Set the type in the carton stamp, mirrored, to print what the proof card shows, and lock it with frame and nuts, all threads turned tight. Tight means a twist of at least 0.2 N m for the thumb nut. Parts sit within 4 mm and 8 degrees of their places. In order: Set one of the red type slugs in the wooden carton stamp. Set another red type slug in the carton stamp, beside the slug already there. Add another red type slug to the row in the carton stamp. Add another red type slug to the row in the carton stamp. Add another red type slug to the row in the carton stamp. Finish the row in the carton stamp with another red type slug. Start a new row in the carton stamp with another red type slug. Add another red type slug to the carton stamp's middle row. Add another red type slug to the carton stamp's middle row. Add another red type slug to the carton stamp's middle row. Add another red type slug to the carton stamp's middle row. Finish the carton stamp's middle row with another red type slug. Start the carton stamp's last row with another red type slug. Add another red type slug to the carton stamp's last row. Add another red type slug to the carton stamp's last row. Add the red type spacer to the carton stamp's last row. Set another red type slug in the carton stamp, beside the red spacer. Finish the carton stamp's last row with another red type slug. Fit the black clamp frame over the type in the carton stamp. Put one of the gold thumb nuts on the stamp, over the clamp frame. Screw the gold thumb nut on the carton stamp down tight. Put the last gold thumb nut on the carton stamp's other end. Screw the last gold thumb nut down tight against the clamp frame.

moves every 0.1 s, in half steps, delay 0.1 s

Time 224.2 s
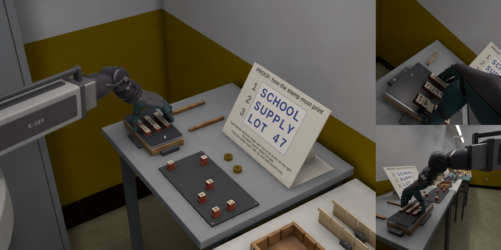C534 R466731591500600503585498553093t515490622i521604619m504604623r487604620l472597601e429677551

R502502500t500522503i500489503m500496500
Rt500524502i500488503m500495500
hold
Rt500518503i500491503m500497501r501496501
Rt500506501i500497501m500499500r500499500
Rt500499500i500501500m500501500r500501500
Rl500501500
R502500498t500499499i500501499m500501500r500498501
Rt500499499i500501499m500501500r500501500l500501499
Rt500497498i500504498m500503499r500503499l500503498
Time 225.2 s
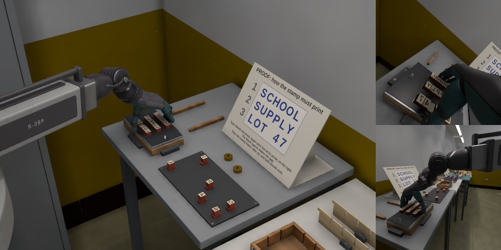C534 R466731591500600503585498553093t514488621i521606618m504606622r487605619l471598601e429678552

Rt500494496i500507496m500508496r501507496l500508495
Rt498493496i500509495m500508495r501511494l501508495
Rt498496498i500506496r500507495l501506496
Rt501498499r500503498l500504497
Ri500498500l499504497
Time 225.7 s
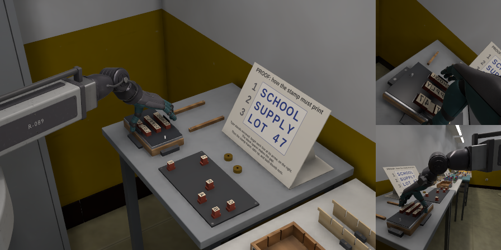C534 R466731591500600503585498553093t513481617i521615613m504614618r488615614l472606595e429678551

hold
Rl500502498
R502498498
R502488498
R504476499
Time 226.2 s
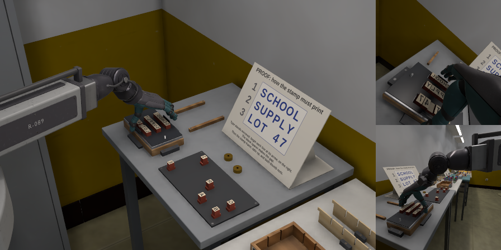C534 R466731591500600503585498553093t515480617i521613613m504615617r487615614l472610592e429678551

R507464497
R511456495
R520458489
R527468484
R522482487
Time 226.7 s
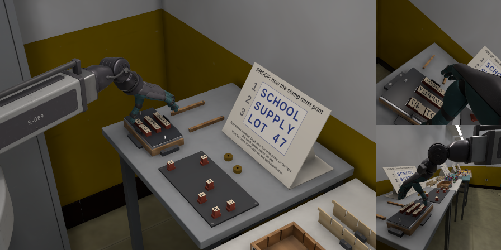C534 R468722590500600503585498553093t515480617i521613613m504615617r488615614l472610592e431671551

hold
hold
hold
hold
Rt500502502i501497502m500498501r500493503l500499501
Rt501505503i502494504m501495503r500466505l500484509
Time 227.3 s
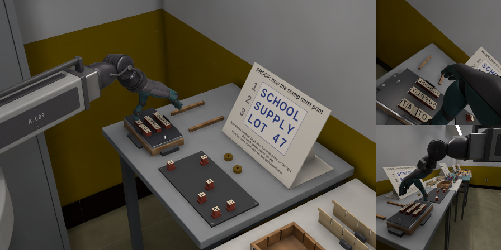C534 R470720588500600503585498553093t515480617i521613613m504615617r488615614l472610592e433669549

Rt500508505i502490506m502492505r501435491l504451510
Rt502508504m502492505r503432469l508431489
Ri501496502r504452461l509442472
Rt500503501l506470470
Rt498501500l503491484
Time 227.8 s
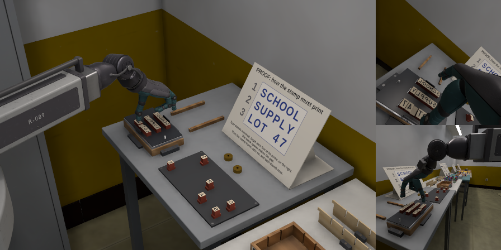C534 R470720588500600503585498553093t517490622i524603619m506605623r491535586l479537582e433669549

Rr500499496l501499498
R507500495t499503500i500497501m500497500r500499497l502499497
R514500490500498500500t500507500i500494502m500493500
R527500478500494500500t500509500i500491503m500490500
R545500466500488500500t500510500i500490503m500489500
